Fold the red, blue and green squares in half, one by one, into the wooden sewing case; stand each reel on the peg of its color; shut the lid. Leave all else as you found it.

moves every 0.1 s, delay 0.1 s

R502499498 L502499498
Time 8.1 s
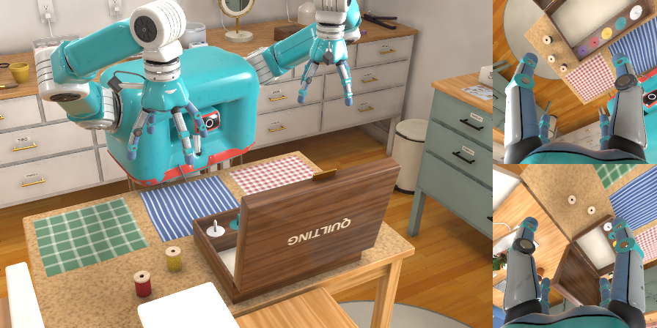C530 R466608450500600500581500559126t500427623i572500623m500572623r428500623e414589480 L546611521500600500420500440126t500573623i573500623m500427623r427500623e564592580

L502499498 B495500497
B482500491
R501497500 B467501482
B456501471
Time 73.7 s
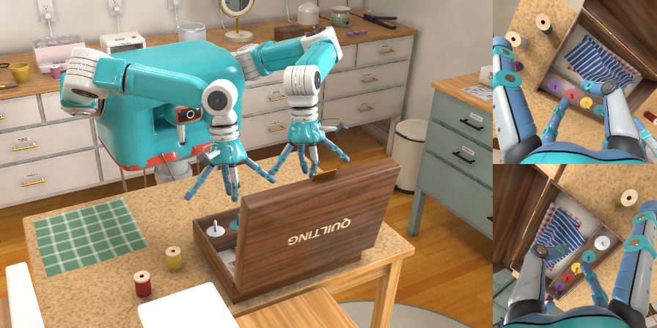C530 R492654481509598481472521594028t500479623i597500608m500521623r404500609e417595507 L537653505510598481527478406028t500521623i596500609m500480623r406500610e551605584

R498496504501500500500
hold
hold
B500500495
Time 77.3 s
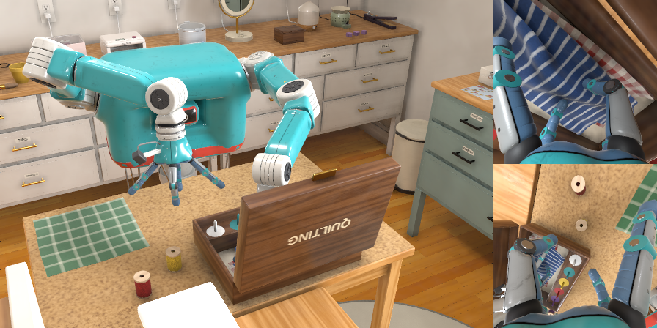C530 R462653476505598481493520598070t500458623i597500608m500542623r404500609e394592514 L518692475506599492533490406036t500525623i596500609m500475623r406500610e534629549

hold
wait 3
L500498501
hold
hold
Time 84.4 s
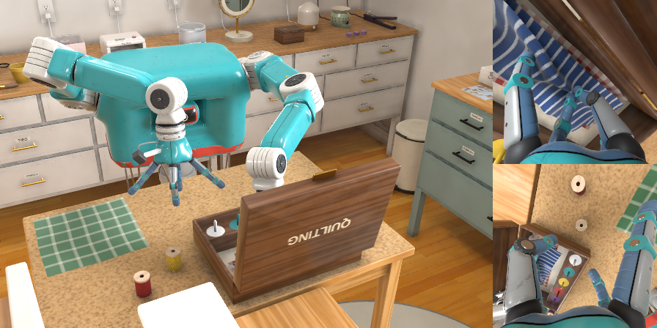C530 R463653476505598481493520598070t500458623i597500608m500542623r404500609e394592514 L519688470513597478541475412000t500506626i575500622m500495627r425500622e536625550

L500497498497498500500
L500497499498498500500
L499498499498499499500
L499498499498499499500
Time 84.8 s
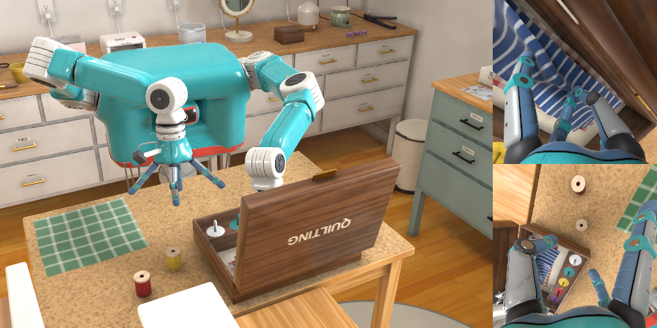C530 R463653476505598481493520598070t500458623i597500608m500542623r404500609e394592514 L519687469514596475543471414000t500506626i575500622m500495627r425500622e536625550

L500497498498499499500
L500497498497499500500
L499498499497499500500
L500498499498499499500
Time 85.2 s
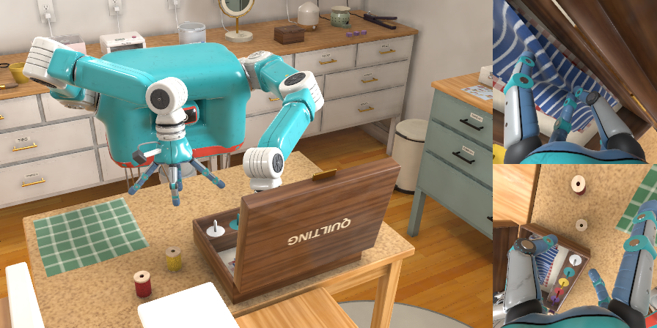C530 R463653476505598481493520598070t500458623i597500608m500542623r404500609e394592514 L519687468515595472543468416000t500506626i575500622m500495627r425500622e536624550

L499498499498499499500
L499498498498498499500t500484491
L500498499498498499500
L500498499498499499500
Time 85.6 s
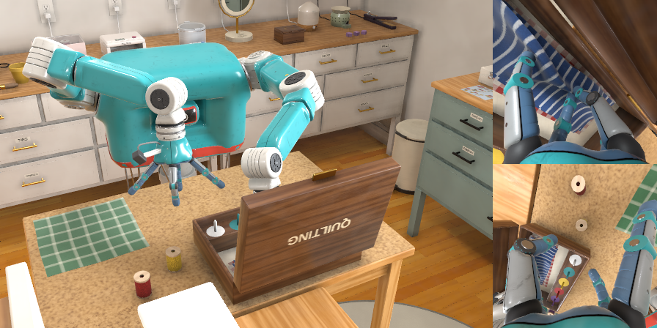C530 R463653476505598481493520598070t500458623i597500608m500542623r404500609e394592514 L519687467517594469545465418000t500506626i575500622m500495627r425500622e535624550

L500498499498499500500
hold
L500498500499500500500
hold
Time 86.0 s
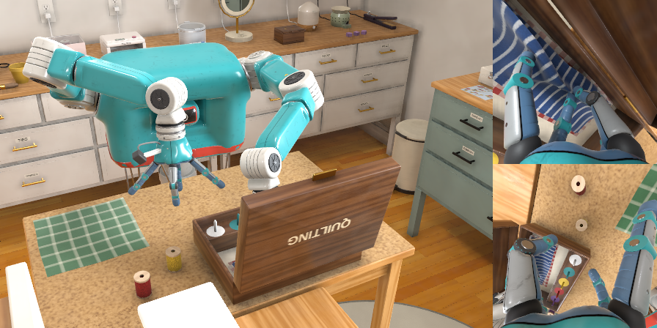C530 R463653476505598481493520598070t500458623i597500608m500542623r404500609e394592514 L519687466518593468546463419000t500506626i575500622m500495627r425500622e535624550

hold
hold
L499502502
L498506504
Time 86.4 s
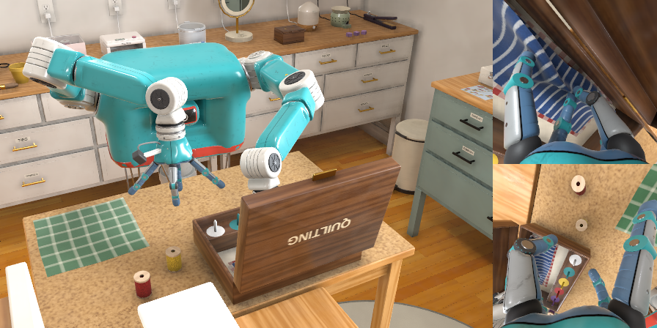C530 R463653476505598481493520598070t500458623i597500608m500542623r404500609e394592514 L519687466518593467545462419000t500506626i575500622m500495627r425500622e535624550

hold
hold
hold
hold
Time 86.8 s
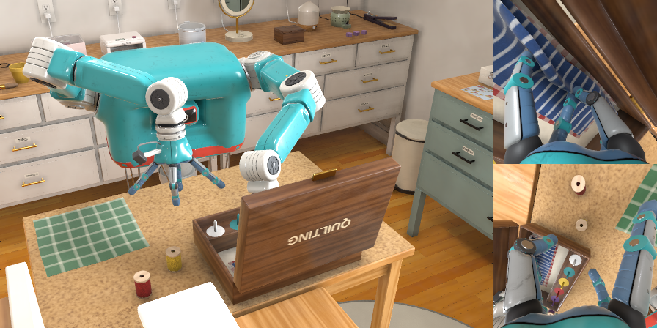C530 R463653476505598481493520598070t500458623i597500608m500542623r404500609e394592514 L518689467518593467545462419000t500506626i575500622m500495627r425500622e536624550

hold
hold
Lt500489493i503500498m500518491r497500498
Lt500501496i512500494m500503496r488500494
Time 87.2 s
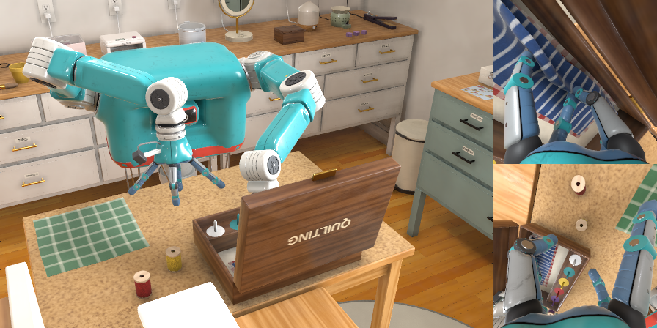C530 R463653476505598481493520598070t500458623i597500608m500542623r404500609e394592514 L518689467518593467545462419000t500506626i575500622m500495627r425500622e536624550

Lt500511497i515500491m500488497r483500490
Lt500515499m500484497r485500490
Lt500513499i509500493m500479497r490500492
Lt500506500i508500494m500489499r494500495
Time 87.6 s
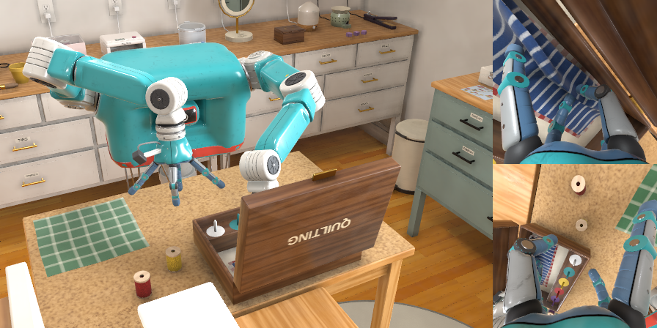C530 R463653476505598481493520598070t500458623i597500608m500542623r404500609e394592514 L518689467518593467546462419012t500515623i588500615m500490624r410500614e536624550

Lt500501500m500497500r497500497
Lt500499500i503500497m500501500r497500497
hold
Lt500499500
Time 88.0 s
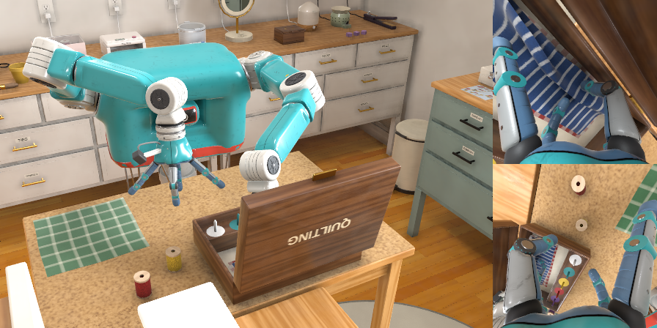C530 R463653476505598481493520598070t500458623i597500608m500542623r404500609e394592514 L518689467518593467545462419028t500521623i596500609m500480623r405500610e536624550

Li503500497
Li503500497
hold
L500490502500501500500i503500497
L500478505501502500500
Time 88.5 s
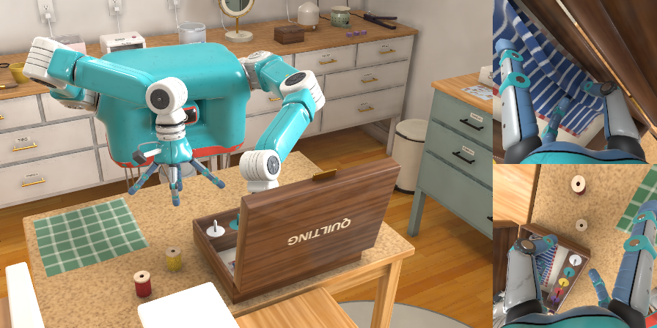C530 R463653476505598481493520598070t500458623i597500608m500542623r404500609e394592514 L518689467518593467545462419026t500520623i593500611m500480623r404500608e536624550

L501468509501503500500
L501463514501505500500
L503462521502506499500
L504462528502507499500
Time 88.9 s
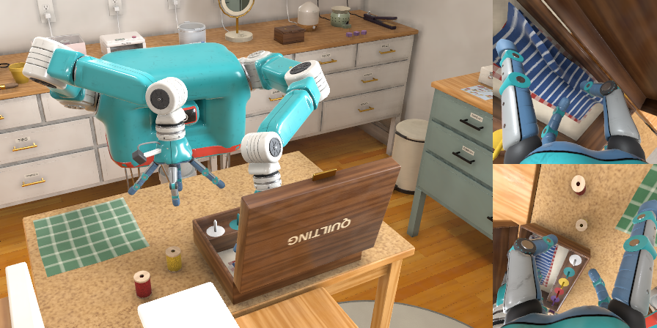C530 R463653476505598481493520598070t500458623i597500608m500542623r404500609e394592514 L519677470517593467541463417026t500520623i593500611m500480623r404500608e540617553

L506463534502508498500
L507464536503508498500e522471524
L505469532503506498500
L504475525502505498500
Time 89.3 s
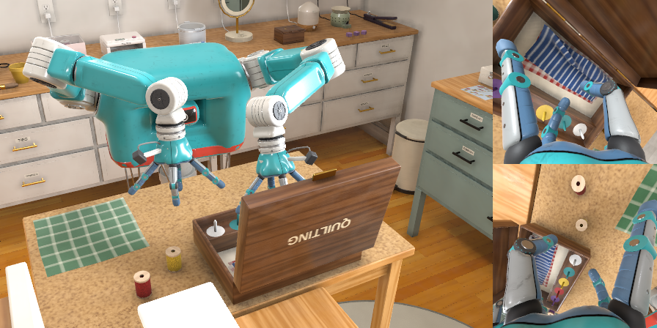C530 R463653476505598481493520598070t500458623i597500608m500542623r404500609e394592514 L521662484515594468531465412026t500520623i593500611m500480623r404500608e550605562

L502485515
L501493506
hold
L499499500500501500500
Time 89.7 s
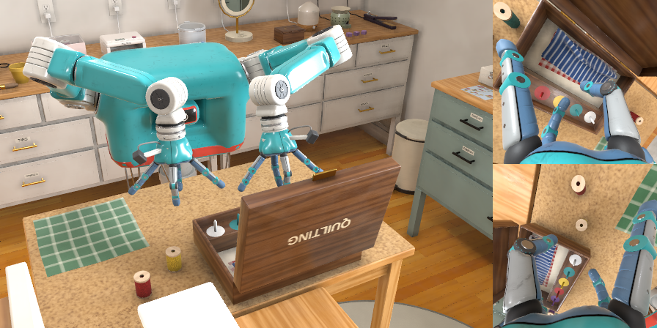C530 R463653476505598481493520598070t500458623i597500608m500542623r404500609e394592514 L522655491516594469526466410026t500520623i593500611m500480623r404500608e553600568

hold
L500499501500500500500
hold
B500500494
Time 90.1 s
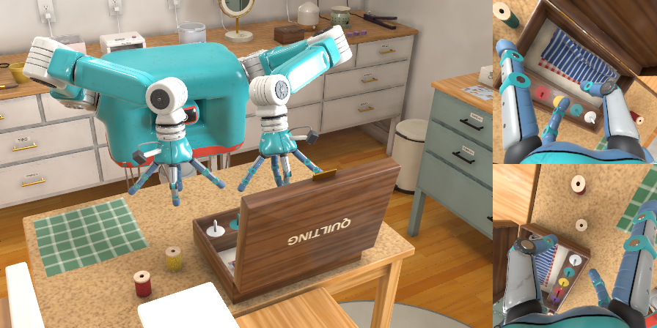C530 R463653476505598481493520598070t500458623i597500608m500542623r404500609e394592514 L522655491515594469526466409026t500520623i593500611m500480623r404500608e553600568

B499500481
R499498501 L499498501 B498500463
L497497501 B497499449
R498498501 B497497439
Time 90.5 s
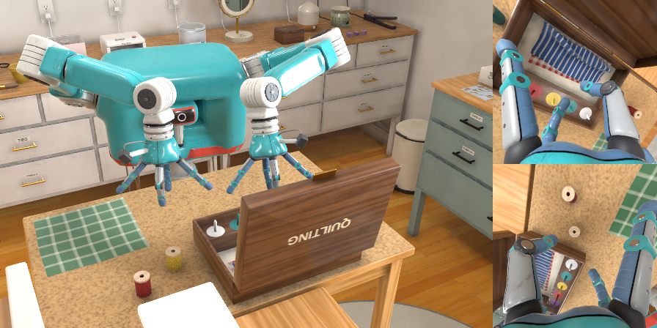C530 R453653476503598480500520598070t500458623i597500608m500542623r404500609e389592517 L513655486513594468519466408026t500520623i593500611m500480623r404500608e551600562

R499500500 L499500499 B497495433
B497493433
B497490439
L501498501 B498488449
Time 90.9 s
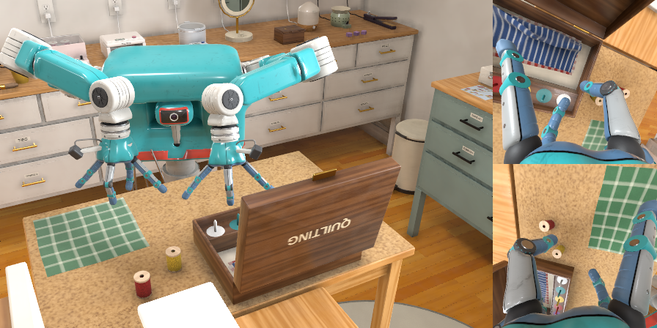C530 R429653478500598480519520596070t500458623i597500608m500542623r404500609e374592530 L490655477507594466502466406026t500520623i593500611m500480623r404500608e541600544

B499486462
B500484478
R501498501 L501498502
R502497502 L502498502
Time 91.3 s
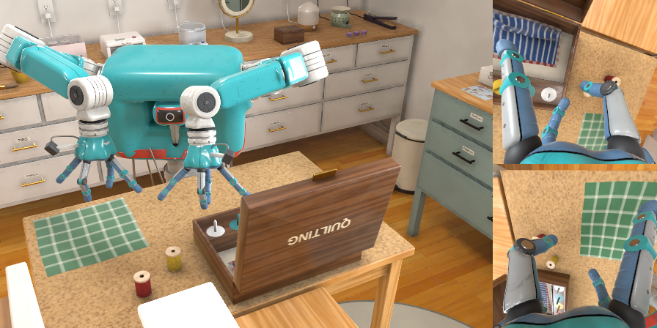C530 R419653480498598480527520594070t500458623i597500608m500542623r404500609e367592539 L479655474504594466494466406026t500520623i593500611m500480623r404500608e535600536

R501498501 L501498501
hold
hold
R492502502501497500500 L491501508502498501500t500506500m500494500 B500500500
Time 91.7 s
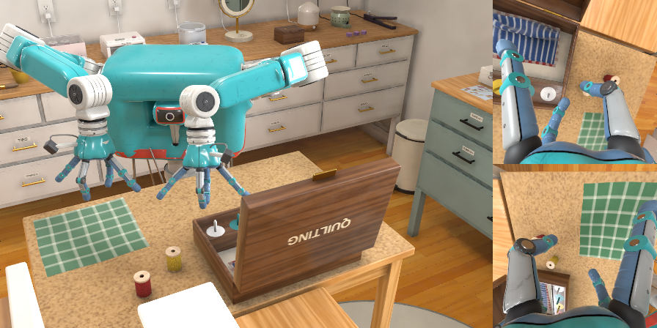C530 R418653481498598480527520594070t500458623i597500608m500542623r404500609e366592540 L479655474504594466493466406026t500520623i593500611m500480623r404500608e535600535

R483505503502494500500 L480504517504496501500t500514500m500486500
R472507505503490501500 L469506527505494501500t500521500m500479500
R469510505504487501500 L465508530507492502500
R467513504505487501500 L463511533508492503500
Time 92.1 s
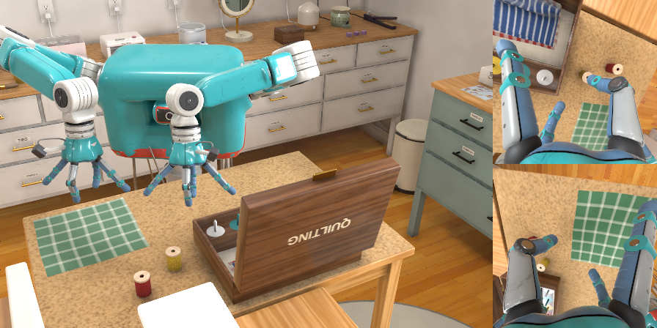C530 R409656483499599484517516597070t500458623i597500608m500542623r404500609e360594541 L469658482504596472500472404058t500536623i593500611m500465624r404500608e530600534

R466512505505487501500 L461510535508492502500
R465511506504487501500 L460509535508492502500
R465512505504487501500 L460509534508492503500
R465512505505487502500 L461510534508492503500
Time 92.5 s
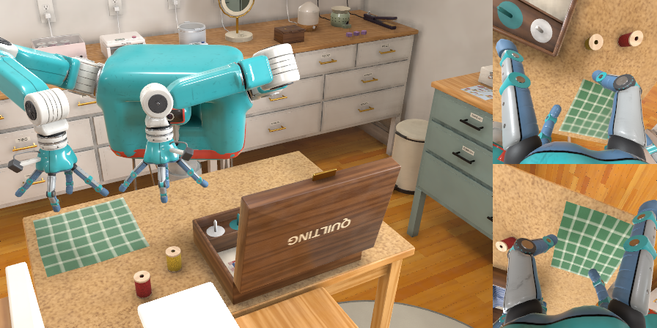C530 R395662484501600490497510600070t500458623i597500608m500542623r404500609e348598542 L452663496503599484513484402070t500542623i593500611m500458623r404500608e518600532

R465512505505487502500 L461510533508492502500
R467515506504487501500 L461513532508492502500
R470520507504488501500 L461518530507493502500
R481529508504491501500e490511501 L465527521506494502500
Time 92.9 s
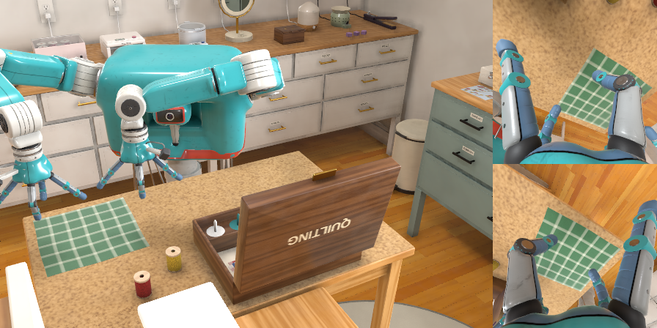C530 R381669486500600498477502597070t500458623i597500608m500542623r404500609e339603544 L435669510501600496525496403070t500542623i593500611m500458623r404500608e505603531

R493535508502494501500 L472534511504496502500
R502532506501497500500 L482533504
R505525505 L490525500
R504513503 L496512499
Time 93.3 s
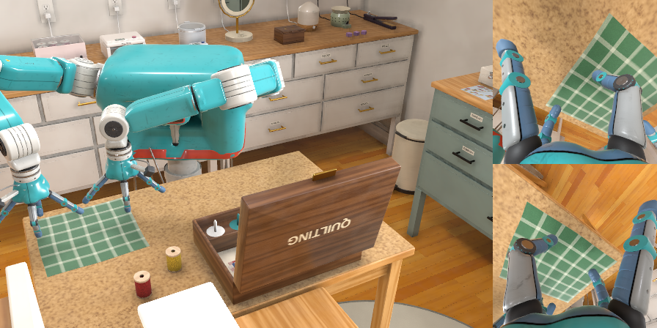C530 R378683489500600501470499595070t500458623i597500608m500542623r404500609e336608544 L424682514500600501530501405070t500542623i593500611m500458623r404500608e494612531

hold
L500499501
hold
hold
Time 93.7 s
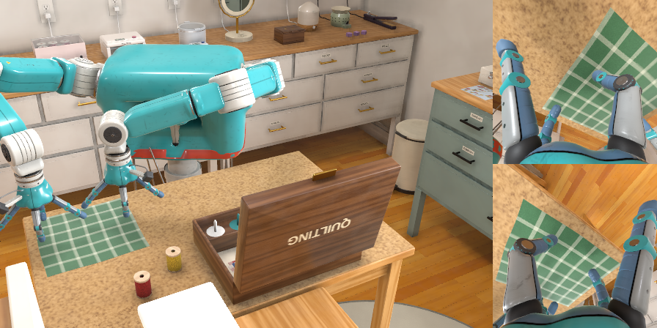C530 R378685489500600501470499595070t500458623i597500608m500542623r404500609e336610543 L423684514500600501530501405070t500542623i593500611m500458623r404500608e492614530

hold
R500507502 L501507499
R500516504 L501516498
R500523505 L501522498
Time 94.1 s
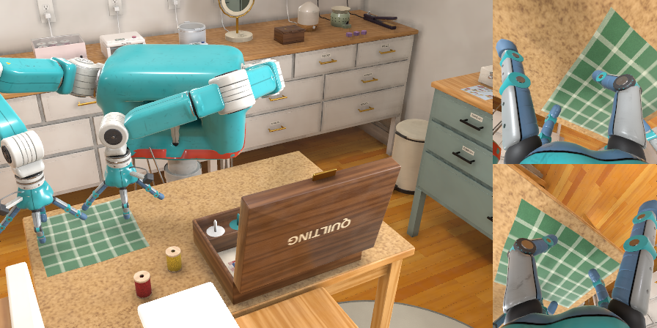C530 R378688490500600501470499595070t500458623i597500608m500542623r404500609e336610543 L424687513500600501530501405070t500542623i593500611m500458623r404500608e492615530

R500522504 L501522498
R500517503 L501517499
R500511501 L500511500
R500505501 L500505500
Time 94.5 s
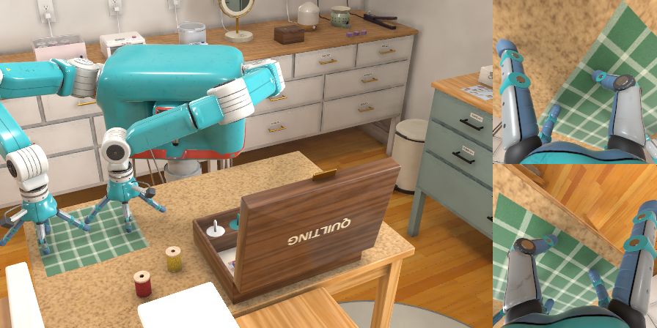C530 R378696491500600501470499595070t500458623i597500608m500542623r404500609e336614541 L424696512500600501530501405070t500542623i593500611m500458623r404500608e491621529

hold
hold
hold
R500501501t500505500m500495500 Lt500495500i503500497m500505500
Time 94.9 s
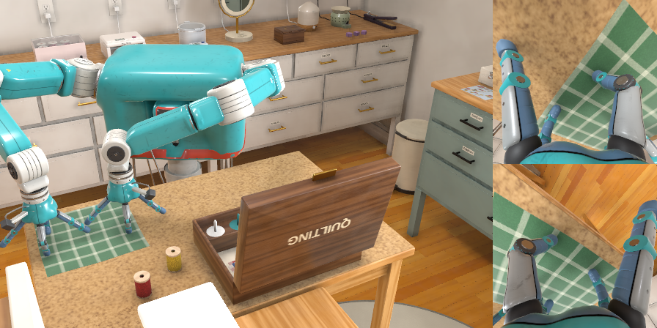C530 R378697491499600501470499595069t500458623i597500608m500541623r404500609e336615541 L424696512499600501530501405070t500542623i593500611m500458623r404500608e491621529

R500501501500500500500 L500500501500499500500
Rt500505500
Rt500505500 Lt500495500m500505500
Lt500495500m500505500
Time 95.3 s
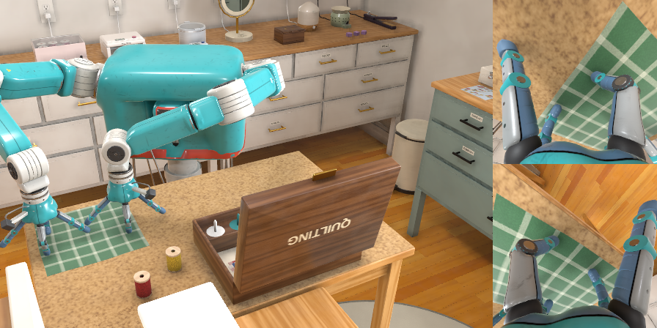C530 R378697491499600501470498595066t500461623i597500608m500541623r404500609e336615541 L424696512499600500531501405066t500539623i593500612m500460623r404500608e491621529

Rt500505500m500500501 Lt500495500
Rt500505500 Lt500495500m500505500
Rt500505500 Lt500494500m500505500
Rt500506500 Lm500505500
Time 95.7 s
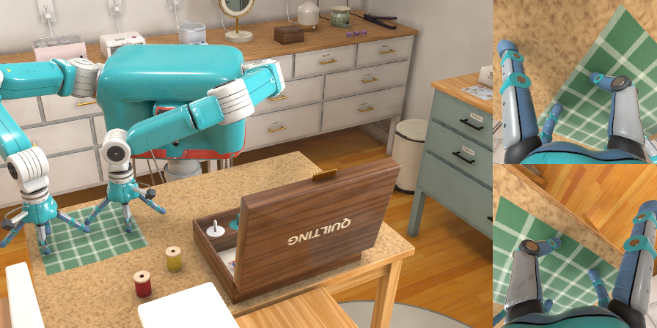C530 R378697491499600501470499595063t500465623i597500608m500541623r404500609e336615541 L424696512499600500531500405061t500537624i593500612m500463623r404500608e491621529

Lt500499500m500505500
Rt500506500 L500501502m500505500
Rt500507500m500499500 Lm500505500
Rt500507499 Lt500499499m500506500
Rt500506498i499500501m500493499
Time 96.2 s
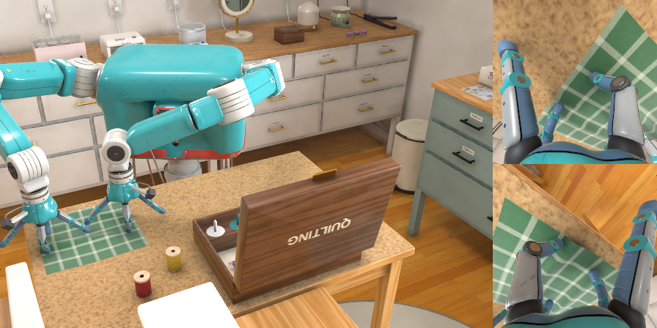C530 R378697491500600501470499595061t500468624i597500608m500542624r404500609e336615541 L424696512499600500531500405058t500538624i593500612m500466624r404500608e491621529

Rt500511496i497500503m500485497r502500502 Lm500506499
Rt500514495i494500505m500478495r505500504 Lm500506500
Ri493500505m500479495r507500505
Rt500509497i494500505m500484496r506500504 Lt500498500m500505499
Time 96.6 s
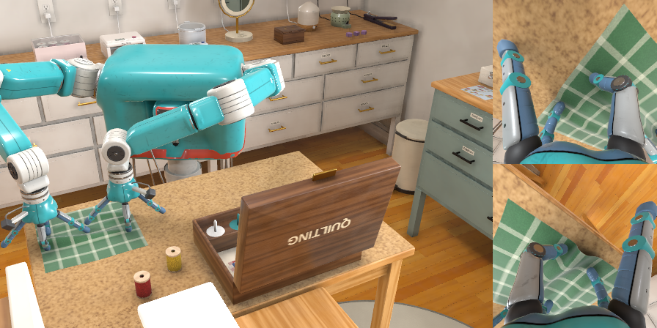C530 R378697491499600502470498595040t500479621i594500611m500532621r406500610e336615541 L424696513499600501531501405055t500537623i593500612m500468624r404500608e491621529

Rt500507499i495500504m500490498r505500504 Lt500492498i502500498m500512496r503500503
Rt500506499i494500504m500493499r506500504 Lt500487497i499500501m500519493r505500504
Rt500505499i496500503m500494499 Lt500486496i497500503m500519493r505500504
Rt500505499i497500502m500495499r506500504 Lt500489497i496500503m500513495r505500504
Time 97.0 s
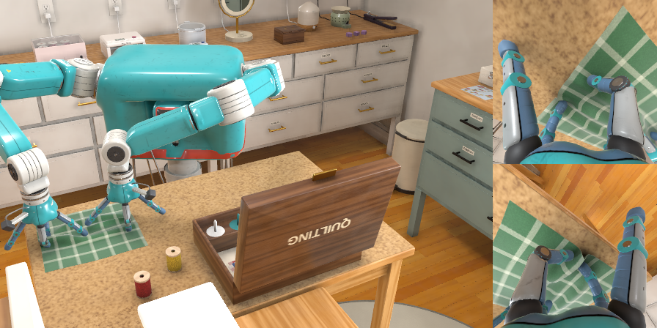C530 R378698491499600501470498595013t500489618i587500616m500516618r413500616e336615541 L424696512499600501531501405039t500531622i592500613m500478621r405500610e491621529

Rt500505500i497500502m500495499r506500503 Lt500492499i495500503m500509498r505500504
Rt500505500i499500501m500496499r505500503 Lt500495499i496500503m500506499r505500504
Rt500505499m500496499 Lt500496500i495500503m500505500r506500504
Rt500505499m500495499r503500501 Lt500495499i495500503m500505499r506500504
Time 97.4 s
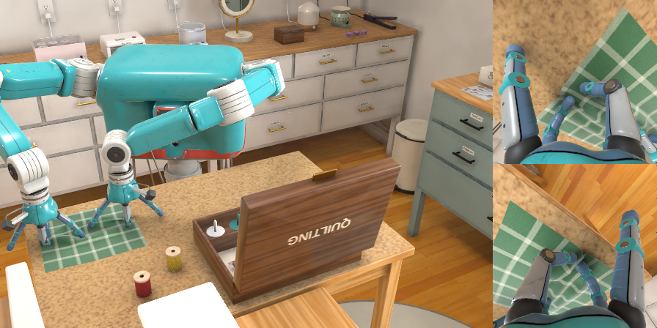C530 R378698491499600501470499595002t500495618i584500618m500510617r420500620e336615541 L424697512499600501531501405013t500518619i586500616m500491616r412500615e491621529

Rt500505499m500494499r502500501 Lt500495499i497500502m500505499r506500504
Rt500506498i501500499r502500501 Lt500495499i497500502m500505499r506500503
Rt500507497m500492497r502500501 Lt500496500m500505499r504500502
Rt500507497m500491496 Lt500496500i499500500m500505499
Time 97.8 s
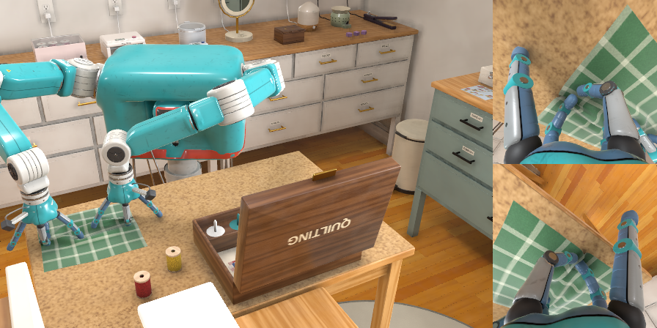C530 R378698491499600501470499595000t500497619i583500619m500510619r423500621e336615541 L424697512499600501531501405002t500513618i582500619m500497616r418500619e491621529

Lt500496500m500505499r503500501
Rt500507496 Lt500501505i516500488m500491508r483500488
R500498500t500508496m500490495 L500497501t500499504m500493507
R500489501 L500489501t500496503m500495506
